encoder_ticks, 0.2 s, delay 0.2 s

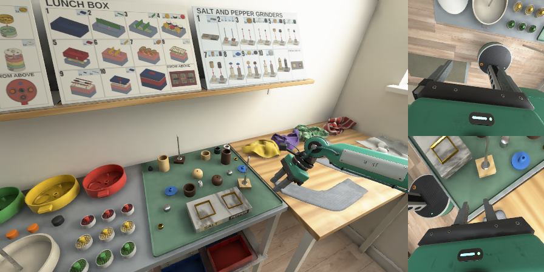R joints 119 93 -128 108 -69 63 -55, 479 -479 65, 23 45 -87, 89 -46 -1, 36. L joints 138 80 -97 128 123 -116 55, 335 382 336, 0 0 -100, 0 -100 0, 110. Torso joints 601. Base. Head -22 30. Camera 137 -34 567, 80 -32 -50, -37 -93 0
3403,3105,595,3274,1258,2766,1426,36,3621,2961,942,3501,3453,731,2672,110,601,0,0,2048,1799,2389

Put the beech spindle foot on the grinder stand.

3393,3071,592,3255,1277,2749,1419,36,3621,2961,942,3500,3452,732,2671,110,601,0,0,2048,1799,2391
